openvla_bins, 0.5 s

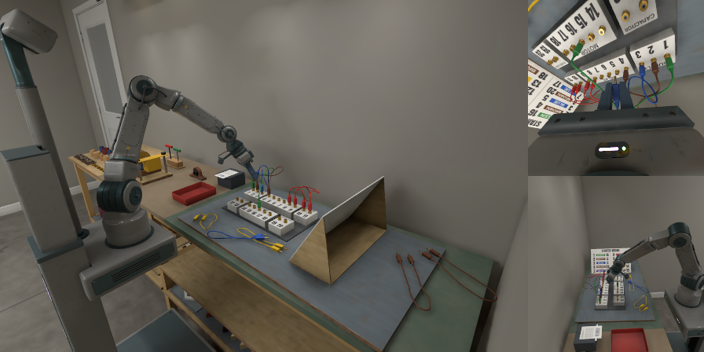R -41 -1 1260, 52 79 33, -32 -18 93, 12. Base. Camera 629, -4 -93 -36

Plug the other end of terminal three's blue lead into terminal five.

170 135 135 169 126 74 0 128 128 128
